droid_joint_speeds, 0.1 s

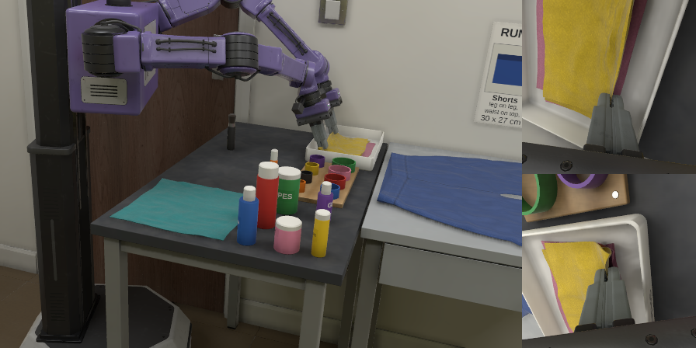R joints 93 -3 70 61 -76 -85 21, 615 39 39, 36 -12 -93, -88 29 -38, 2. L joints 120 10 15 75 -15 -31 93, 670 203 38, 36 -12 -93, -88 30 -38, 2. Torso joints 696. Base. Camera 356 -1542 517, 5 94 -34, 100 -3 7

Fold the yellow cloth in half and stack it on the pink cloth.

[0.00, 0.00, 0.00, 0.00, 0.00, 0.00, 0.00, 0.76, 0.00, 0.00, 0.00, 0.00, 0.00, 0.00, 0.00, 0.76, 0.000, 0.000, 0.000, 0.00]
